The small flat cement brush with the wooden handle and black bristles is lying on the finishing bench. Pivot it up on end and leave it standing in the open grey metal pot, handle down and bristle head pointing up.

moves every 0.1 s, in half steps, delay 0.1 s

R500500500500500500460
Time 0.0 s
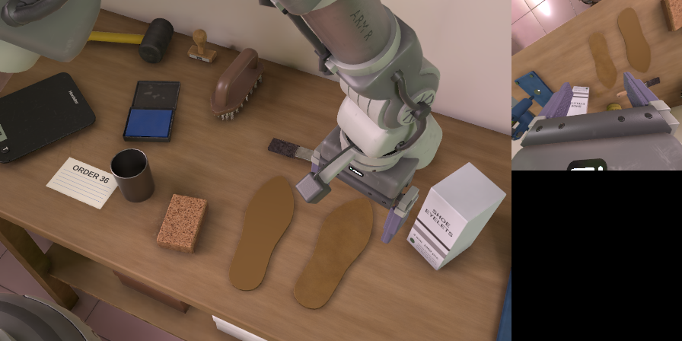C555 R528647331500600500422500563094e483522304

R498502510501506497460
R494506525502514495460
R490512546503524492500
R485516564501532488500
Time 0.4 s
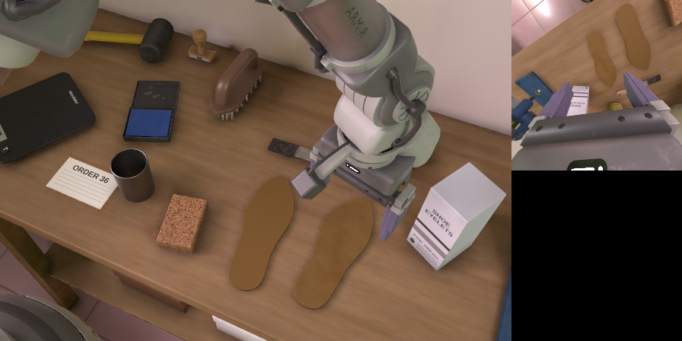C555 R527648335502600501427501568082e482522306

R484520576502538486468
R481522584503542483500
R480524586503544483500
R478526587505546482500
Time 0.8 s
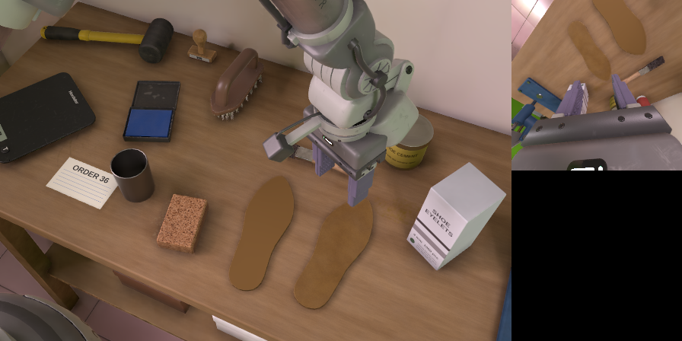C555 R524651348511599501445506583053e475526319

R478526587505546482500
R478528585505546482500
R479530584503546483500
R479534584503546483500
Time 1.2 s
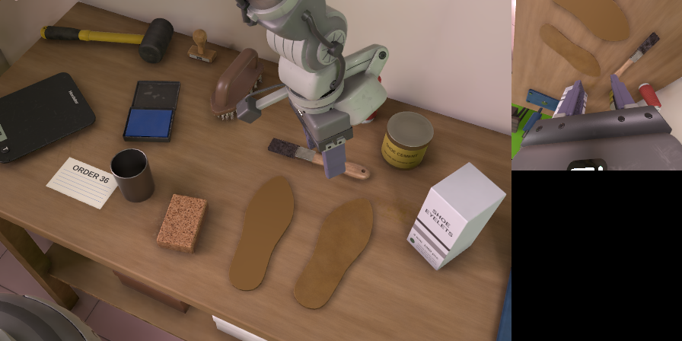C555 R521656362520598499470507595050e465533334

R480538582503546483500
R481542579505546482500
R482548576505546482500
R484554571505546482500
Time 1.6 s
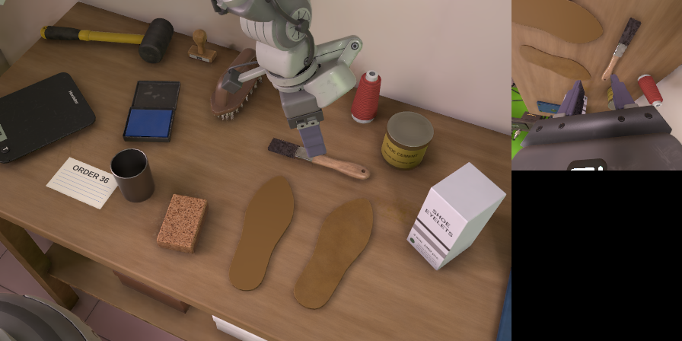C555 R518663376529596494497507600050e453545348

R488562565505546482500
R493570556505546482500
R498572543503542483500
R503572530504540485500
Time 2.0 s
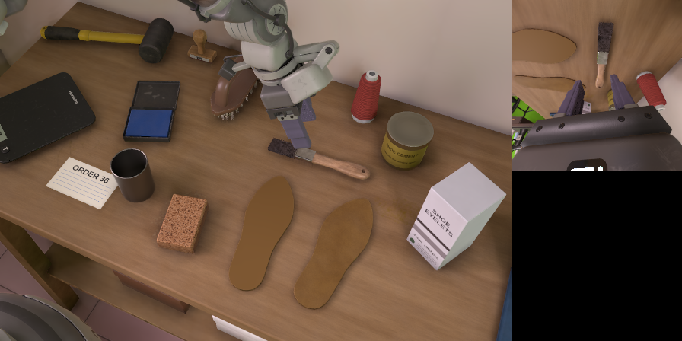C555 R517674386535593487525504597050e444564357

R505564515503532488500
R505554506503522492500
R505538502502514495500
R504526500
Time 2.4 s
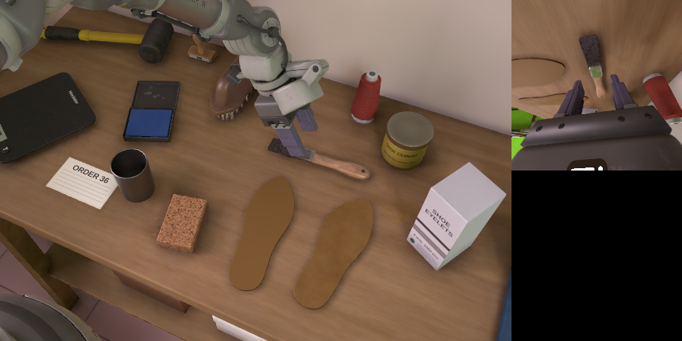C555 R517684388538591483540501592050e442577359

R504514498
hold
hold
hold
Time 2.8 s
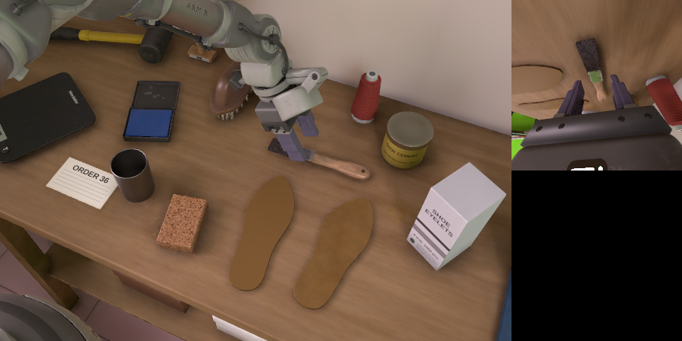C555 R518686388539591483541500591050e443579359

R502512499500498500500
R504524498500496500500
R505530497
R505526497
R501518497
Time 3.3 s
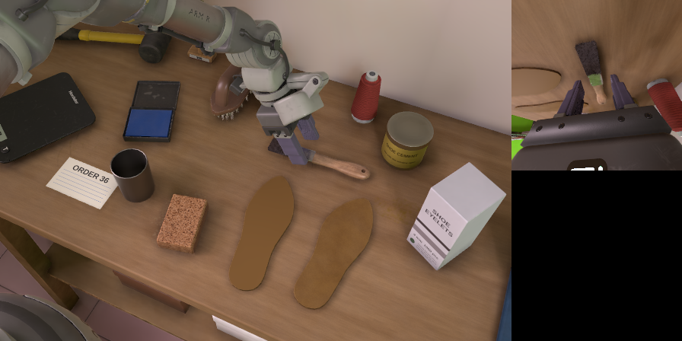C555 R518690388539591483539500592050e444582359

R500508500
hold
R500500500500498500460
R499500498500500500460
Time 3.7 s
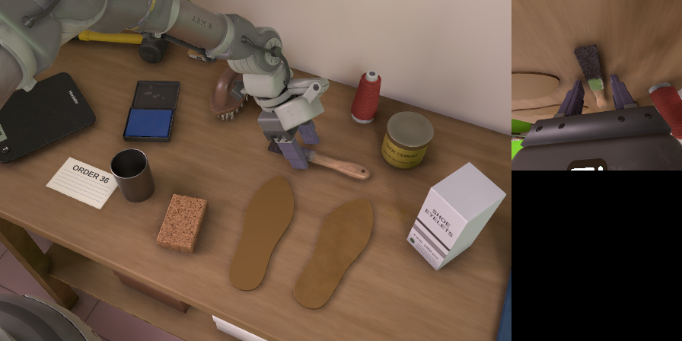C555 R519691388539591483539500592050e444583359

R499500498500500500460
hold
R500498500
R500498500500500500468
hold
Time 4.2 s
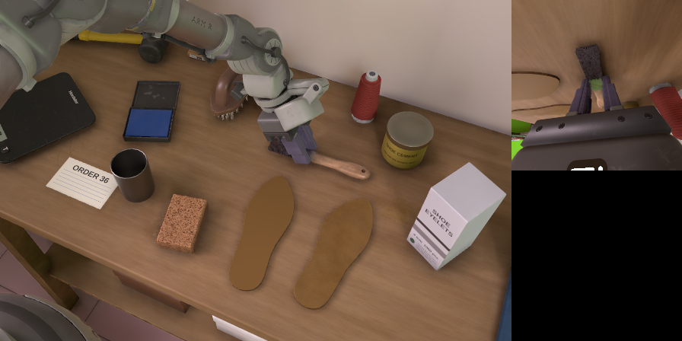C555 R519691388539591483539500592024e444583359

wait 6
R499474498502498504500
R496448500503498507500
R489416501507496519500
R479400498508496532500
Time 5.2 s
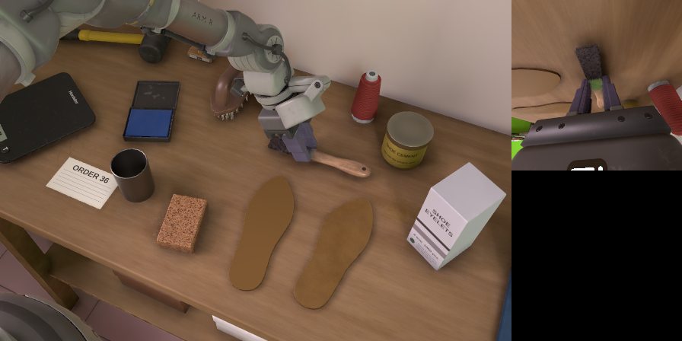C555 R518687388537592485538500592024e445575358

R470388496510494541500
R460386494512494545500
R448388493513494547500
R439392491513494547500
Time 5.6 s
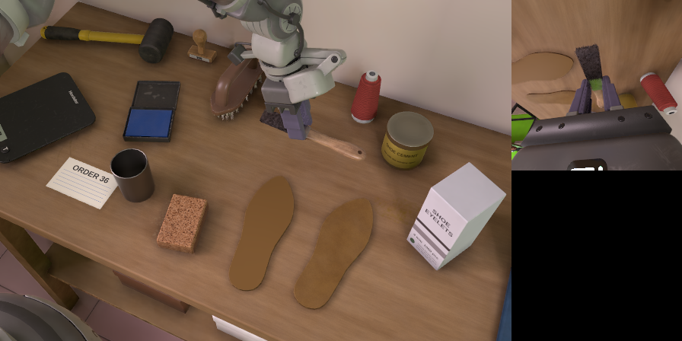C555 R513669387516598492535502594024e454554351

R426398488513492547500
R415404484513492547500
R404414483511492548500
R396422480511494548500
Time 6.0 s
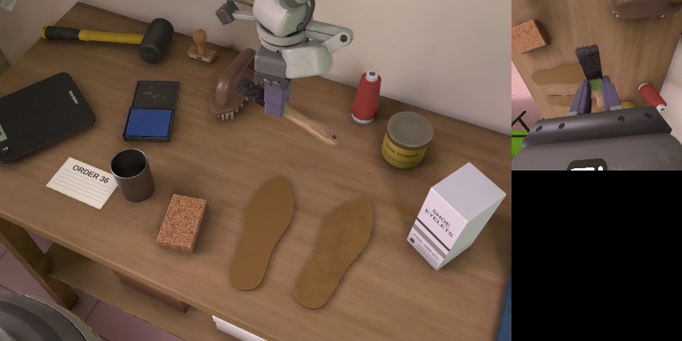C555 R501652385490600499530503595024e459537341

R388434477511492548500
R384442474513492547500
R380452474513492547500
R377462473514494549500
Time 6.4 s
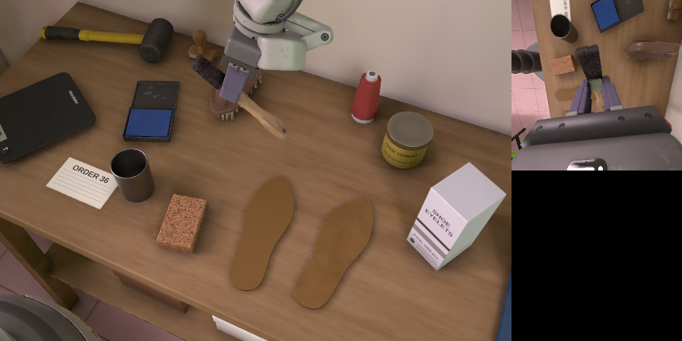C555 R483642381465593505525504597024e461528333

R375472472512494550500
R375480472511494548500e515490480
R375488472513492547500e516500488
R377496471513492547500
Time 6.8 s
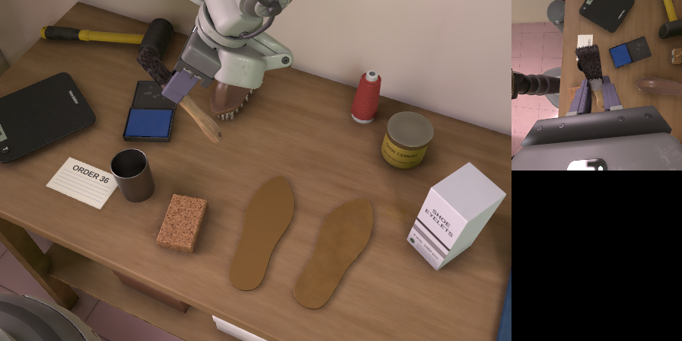C555 R462637377441580510521503598024e463525328

R386504473511494543500
R401510477509494540500
R426512483507496530500
R450512488506498522500
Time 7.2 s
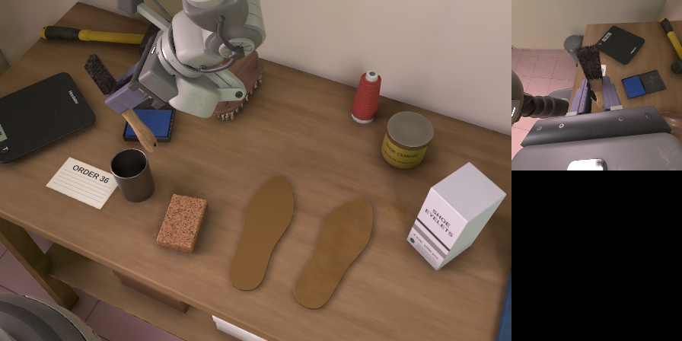C555 R443638373423563512516501599024e468529329

R474506492
hold
hold
R498500501
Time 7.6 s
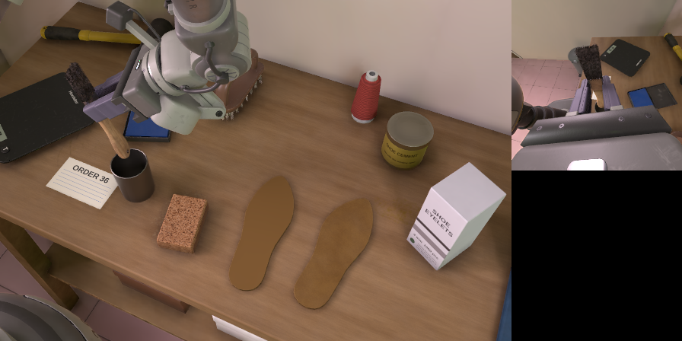C555 R439639372419557513516500599024e469530329

hold
hold
R500522500502500504500
R498546501501500506500
R498572501501500511500
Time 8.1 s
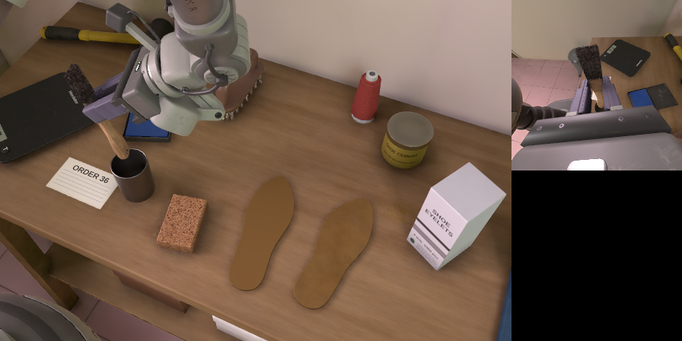C555 R439643372418556513515500599024e471534330

R498582501501500513500
R498584501
R500576500
R497562499
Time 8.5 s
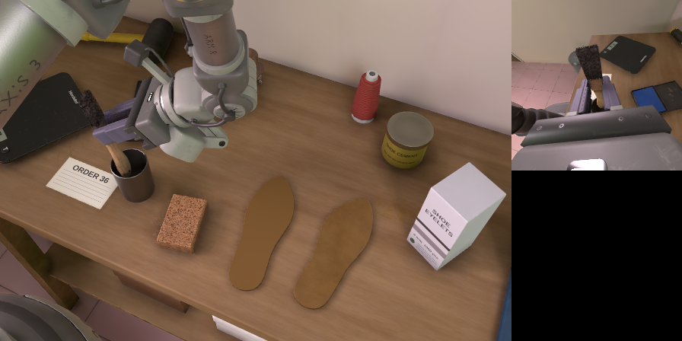C555 R438656372415551513515500599024e477548335

R497548499
R497532499
R497520499
R497510499
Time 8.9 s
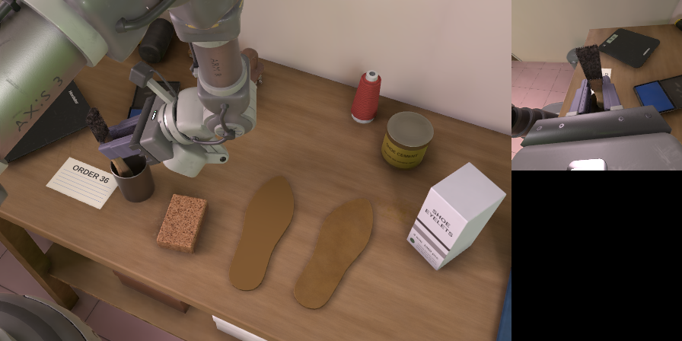C555 R438663372415551513515500599024e479553337

hold
R500502500
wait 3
R500504500500500500526
R500506500
hold
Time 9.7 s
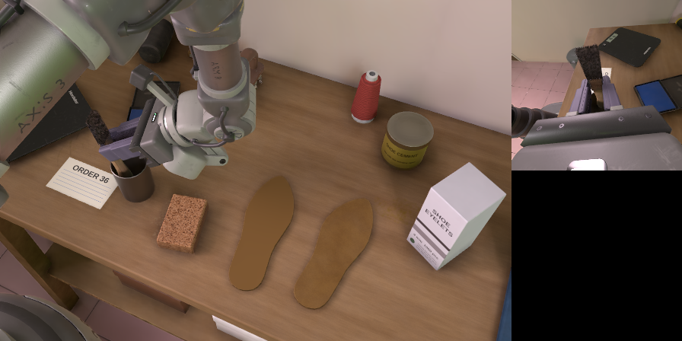C555 R438664372415551513515500599024e479554337

hold
hold
hold
R502496499502500499540
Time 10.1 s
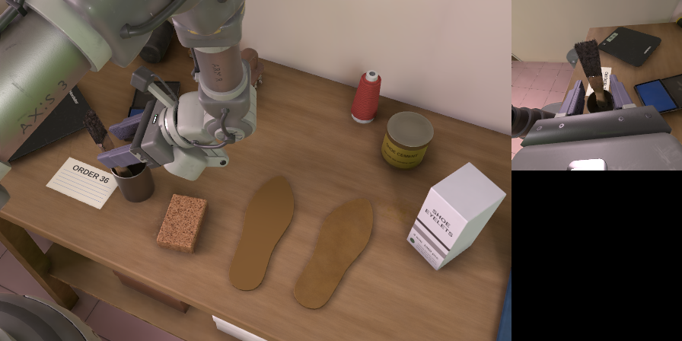C555 R438664372415551513515500599050e479555337

R518486496502500499540
R537472494500500500523
R559448490
R572430489
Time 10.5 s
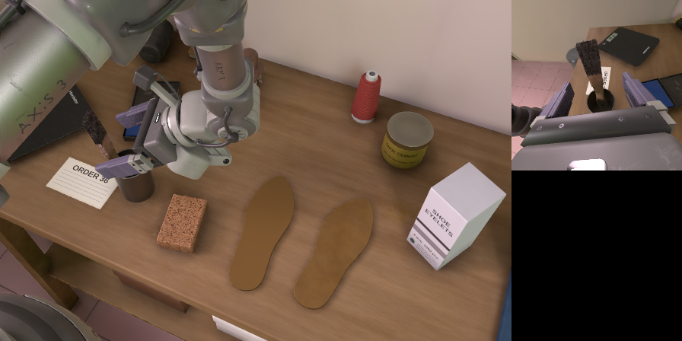C555 R441662371415551513515500599090e480552335

R572418489
R562418491
R545430492
R529446496
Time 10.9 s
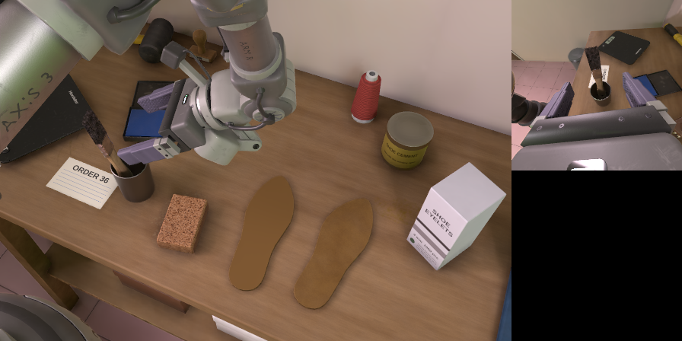C555 R453649370415551513516500599090e480542329

R516468497
hold
hold
hold
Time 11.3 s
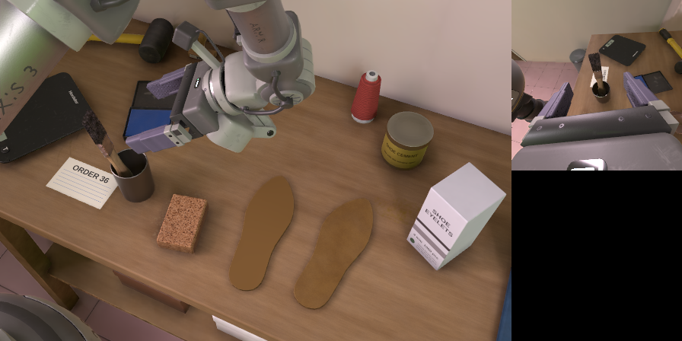C555 R456643369415551513515500599094e480540328

hold
hold
hold
hold
